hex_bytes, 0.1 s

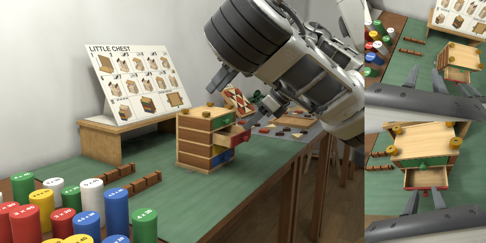R 206 228 904, -58 75 30, 44 -2 90, 32. L 83 92 740, -54 74 40, 60 0 80, 32. Base. Camera 383, 0 23 97, 100 0 0

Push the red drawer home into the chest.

7A87E48667968178A5B4D800800800800800800B4A800800800
